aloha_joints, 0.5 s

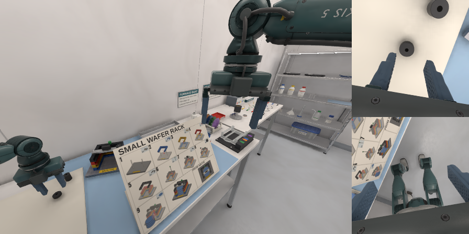R joints 134 20 -102 86 -50 97 -116, 412 -55 377, 0 0 -100, 0 -100 0, 110. L joints 80 100 -93 101 90 -77 47, 307 555 65, 0 0 -100, 72 -69 0, 44. Torso joints 410. Base. Camera 119 20 519, 88 19 -44, 21 -98 0
[1.404, 1.752, -1.629, 1.757, 1.563, -1.346, 0.813, 0.40, 2.330, 0.346, -1.787, 1.502, -0.869, 1.687, -2.024, 1.00, 0.410, 0.000, 0.000, 0.000]

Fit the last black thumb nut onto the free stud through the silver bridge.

[1.428, 1.751, -1.693, 1.737, 1.548, -1.309, 0.865, 0.40, 2.328, 0.347, -1.789, 1.506, -0.871, 1.683, -2.022, 1.00, 0.411, 0.000, 0.000, 0.000]
